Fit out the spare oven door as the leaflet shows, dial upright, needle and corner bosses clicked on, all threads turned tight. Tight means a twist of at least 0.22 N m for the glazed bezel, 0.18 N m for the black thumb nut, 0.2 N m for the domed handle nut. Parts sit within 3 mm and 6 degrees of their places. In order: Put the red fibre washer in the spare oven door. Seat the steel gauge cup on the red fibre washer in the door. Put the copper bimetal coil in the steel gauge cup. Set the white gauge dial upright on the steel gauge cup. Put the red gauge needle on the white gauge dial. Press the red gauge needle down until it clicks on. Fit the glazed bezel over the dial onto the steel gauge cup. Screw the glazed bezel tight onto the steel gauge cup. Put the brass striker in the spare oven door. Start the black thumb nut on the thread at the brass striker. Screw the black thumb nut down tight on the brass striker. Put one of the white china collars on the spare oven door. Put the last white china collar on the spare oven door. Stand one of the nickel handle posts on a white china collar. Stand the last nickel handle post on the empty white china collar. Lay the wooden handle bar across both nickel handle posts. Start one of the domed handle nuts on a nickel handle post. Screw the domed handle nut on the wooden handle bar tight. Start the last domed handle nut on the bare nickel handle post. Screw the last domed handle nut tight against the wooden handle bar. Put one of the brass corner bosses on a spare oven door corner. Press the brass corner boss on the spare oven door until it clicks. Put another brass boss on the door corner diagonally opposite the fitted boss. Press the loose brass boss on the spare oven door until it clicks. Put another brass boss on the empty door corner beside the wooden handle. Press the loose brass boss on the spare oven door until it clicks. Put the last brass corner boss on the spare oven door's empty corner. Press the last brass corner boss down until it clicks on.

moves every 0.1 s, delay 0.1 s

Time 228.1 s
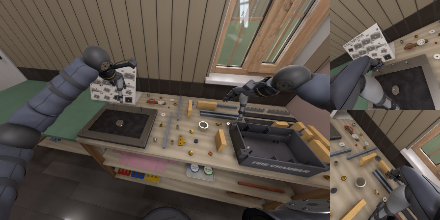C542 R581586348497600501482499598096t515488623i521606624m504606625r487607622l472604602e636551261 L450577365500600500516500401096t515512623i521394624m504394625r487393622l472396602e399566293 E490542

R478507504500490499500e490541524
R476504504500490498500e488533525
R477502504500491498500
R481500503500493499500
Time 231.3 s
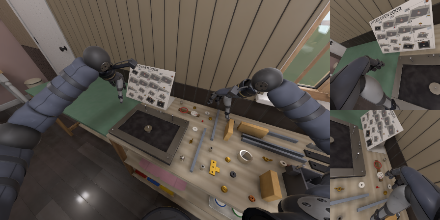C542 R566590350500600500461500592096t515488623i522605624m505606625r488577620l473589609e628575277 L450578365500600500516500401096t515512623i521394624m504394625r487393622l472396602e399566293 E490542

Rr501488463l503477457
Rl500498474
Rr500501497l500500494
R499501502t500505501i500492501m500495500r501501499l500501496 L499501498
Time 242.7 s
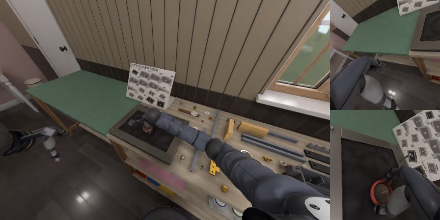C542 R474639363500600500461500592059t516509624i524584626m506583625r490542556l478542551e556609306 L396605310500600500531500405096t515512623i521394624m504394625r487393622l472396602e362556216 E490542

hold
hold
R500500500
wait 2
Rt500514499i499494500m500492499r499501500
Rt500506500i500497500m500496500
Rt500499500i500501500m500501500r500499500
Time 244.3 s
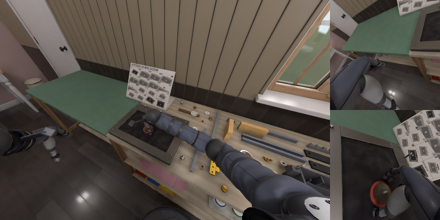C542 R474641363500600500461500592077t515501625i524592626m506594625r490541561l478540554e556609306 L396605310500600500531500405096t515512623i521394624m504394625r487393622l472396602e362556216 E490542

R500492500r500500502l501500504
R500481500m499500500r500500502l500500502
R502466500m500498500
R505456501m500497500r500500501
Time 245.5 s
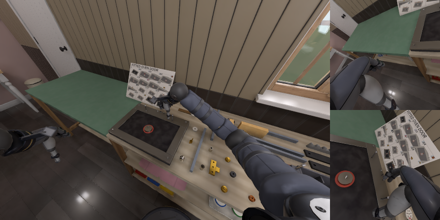C542 R505609367500600500461500592077t515500624i524593626m506593625r490540566l478539559e575599311 L396605310500600500531500405096t515512623i521394624m504394625r487393622l472396602e362556216 E490542

R553493507
R554495507
R554496508
R554498508
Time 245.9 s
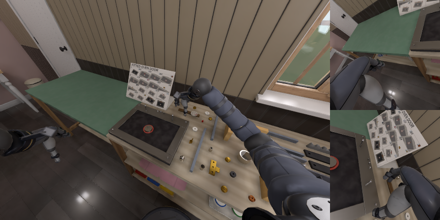C542 R528606370500600500461500592077t515500624i524593626m506593625r490540566l478539559e592597305 L396605310500600500531500405096t515512623i521394624m504394625r487393622l472396602e362556216 E490542

R554499508
R554500508
R554500507
R554501507
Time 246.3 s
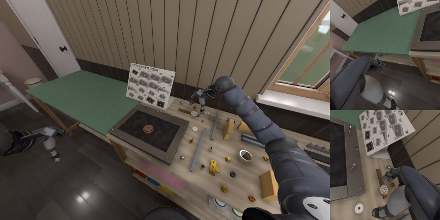C542 R551606373500600500461500592077t515500624i524593626m506593625r490540566l478539559e606593297 L396605310500600500531500405096t515512623i521394624m504394625r487393622l472396602e362556216 E490542

R554503508
R554504508
R553505508
R553507507
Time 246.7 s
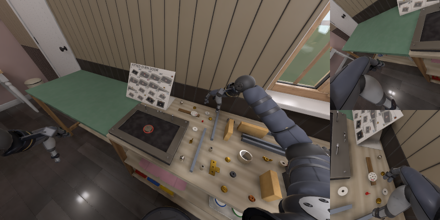C542 R575607376500600500461500592077t515500624i524593626m506593625r490540566l478539559e616589288 L396605310500600500531500405096t515512623i521394624m504394625r487393622l472396602e362556216 E490542

R553510507500502500500
R552512507501505500500
R551517507500510500500
R550521507500514499500
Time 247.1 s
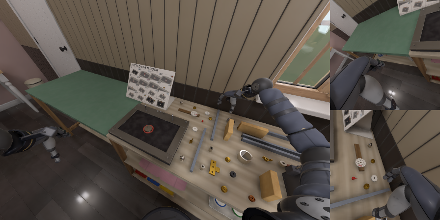C542 R597612379500600500466500594077t515500624i524593626m506593625r490540566l478539559e621586283 L396605310500600500531500405096t515512623i521394624m504394625r487393622l472396602e362556216 E490542

R545527507500516499500
R540534506500516499500e503502493
R530539504500515500500e500507494
R521540502501513500500
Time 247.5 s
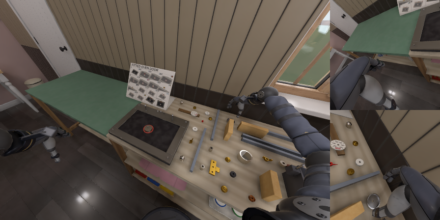C542 R614623381500600499486500599077t515500624i524593626m506593625r490540566l478539559e623587280 L396605310500600500531500405096t515512623i521394624m504394625r487393622l472396602e362556216 E490542

R510536501500509500500
R503527501500504499500
R500516500
hold
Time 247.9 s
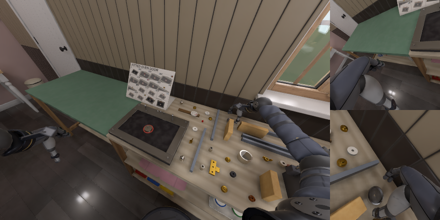C542 R620637382499600500499500600077t515500624i524593626m506593625r490540566l478539559e621591278 L396605310500600500531500405096t515512623i521394624m504394625r487393622l472396602e362556216 E490542

hold
hold
R498508500500501500500
R497515500
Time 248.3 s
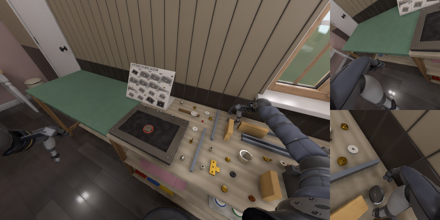C542 R620639382500600500499500600077t515500624i524593626m506593625r490540566l478539559e621592278 L396605310500600500531500405096t515512623i521394624m504394625r487393622l472396602e362556216 E490542

R498518499
R500515500
R500509500
hold
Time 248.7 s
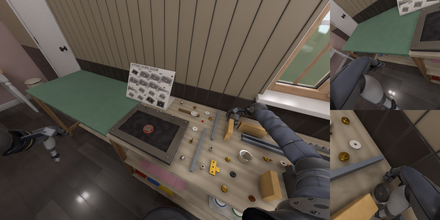C542 R619646382500600500500500600077t515500624i524593626m506593625r490540566l478539559e619594278 L396605310500600500531500405096t515512623i521394624m504394625r487393622l472396602e362556216 E490542

hold
hold
Rt500505500i500496500m500495500
hold
Ri500496500m500495500
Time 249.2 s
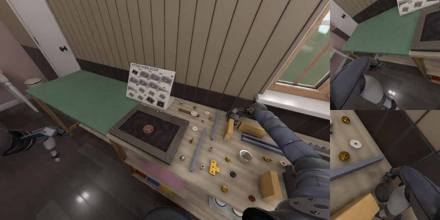C542 R619646382500600500500500600075t516501624i524592626m506592625r490540566l478539559e619595278 L396605310500600500531500405096t515512623i521394624m504394625r487393622l472396602e362556216 E490542

Rt499504500i500496500m500495500
Rt499505500i500496500m500495500
Ri500496500m500495500
Rt500504500i500496500m500495500
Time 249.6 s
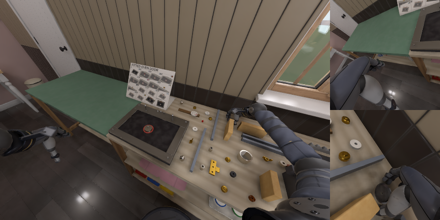C542 R619646382500600500500500600061t515508624i524585626m506584625r490540566l478539559e619595278 L396605310500600500531500405096t515512623i521394624m504394625r487393622l472396602e362556216 E490542

Rt500504500i500496500m500495500
Rt500504500i500496500m500495500
Rt500504500i500495500m500495500
Rt500504500i500495500m500495500
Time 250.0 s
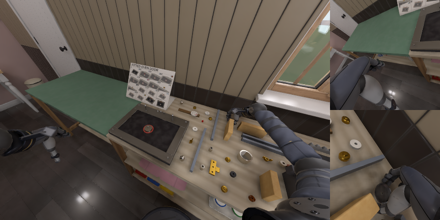C542 R619646382500600500500500600051t515513624i524581626m506578625r490540566l478539559e619595278 L396605310500600500531500405096t515512623i521394624m504394625r487393622l472396602e362556216 E490542

Rt500499500i500495500m500499500
Rt500499500i500494500
Ri500494500m500501500
Rt501509499i500497499m500496499
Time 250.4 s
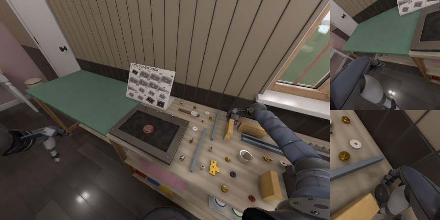C542 R619646382500600500500500600049t515512625i524576626m506577626r490540566l478539559e619595278 L396605310500600500531500405096t515512623i521394624m504394625r487393622l472396602e362556216 E490542

Rt501518498i499495499m500492498r500500497l501500498
Rt502524496i499492498m500490497
Rt501521496r500500497l501501497
Rt501521496i499489498m500489497r500500497
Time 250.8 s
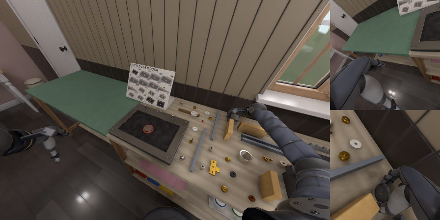C542 R619646382500600500500500600045t515515624i524575626m506575625r490540564l479539558e619595278 L396605310500600500531500405096t515512623i521394624m504394625r487393622l472396602e362556216 E490542

Rl501500498
R500494500r500500497l500500498
R500483500
R499469500r500501497l500500498
R497456500
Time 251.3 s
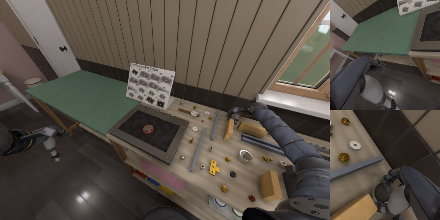C542 R619643382500600500500500600045t515515624i524575625m506575625r490540560l479540555e620594278 L396605310500600500531500405096t515512623i521394624m504394625r487393622l472396602e362556216 E490542

R492450501r500501498l500501498
R486449502
R475456503
R464467504r500501499l500501499
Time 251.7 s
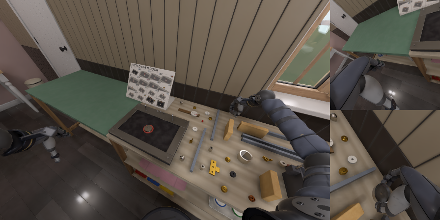C542 R616624382500600500500500600045t515515624i524575625m506575625r490541557l478540552e622587279 L396605310500600500531500405096t515512623i521394624m504394625r487393622l472396602e362556216 E490542

R454480505
R449491506
R446498505r499501499
R446501504
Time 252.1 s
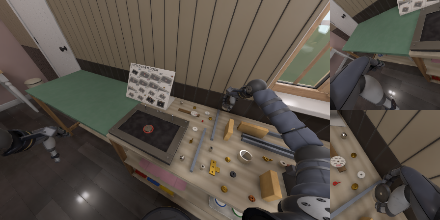C542 R598614385500600500500500600045t515515624i524575625m506575625r490542557l478541552e618588286 L396605310500600500531500405096t515512623i521394624m504394625r487393622l472396602e362556216 E490542

R446500503
R446500502
R446500501
R446500499
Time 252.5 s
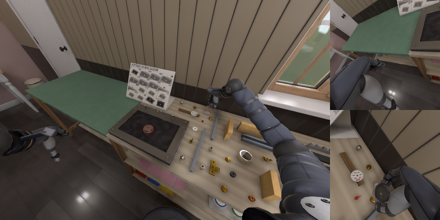C542 R575614386500600500500500600045t515515624i524575625m506575625r490543556l478542551e609593294 L396605310500600500531500405096t515512623i521394624m504394625r487393622l472396602e362556216 E490542

R447500497
R447500496e474505516
R447499494
R447499492
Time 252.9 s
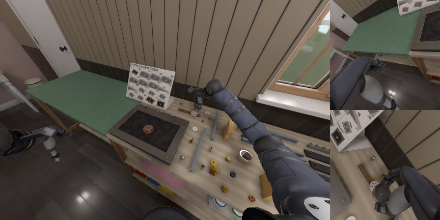C542 R551614385500600500500500600045t515515624i524575625m506575625r490543556l478542551e597596301 L396605310500600500531500405096t515512623i521394624m504394625r487393622l472396602e362556216 E490542

R446500490
R447500489
R448500488
R449500486
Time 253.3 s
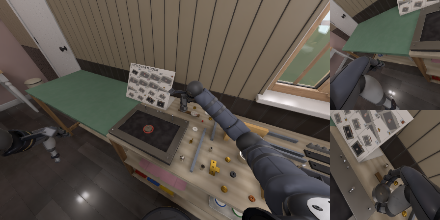C542 R528614382500600500500500600045t515515624i524575625m506575625r490543556l478542551e584599307 L396605310500600500531500405096t515512623i521394624m504394625r487393622l472396602e362556216 E490542

R449500484
R449499483
R449499482e466499507
R450500481
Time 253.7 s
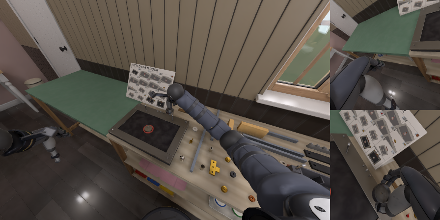C542 R506614375500600500500500600045t515515624i524575625m506575625r490543556l478542551e568601311 L396605310500600500531500405096t515512623i521394624m504394625r487393622l472396602e362556216 E490542

R450501480e467494506
R450503479e472486509
R457510482e478487507
R467521486e481499499
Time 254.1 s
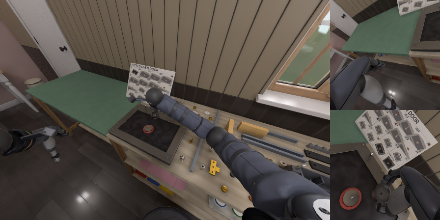C542 R487614368500600500500500600045t515515624i524575625m506575625r490543556l478542551e555597314 L396605310500600500531500405096t515512623i521394624m504394625r487393622l472396602e362556216 E490542

R479526491e487509494
R491525496e496510494
R498518499
hold
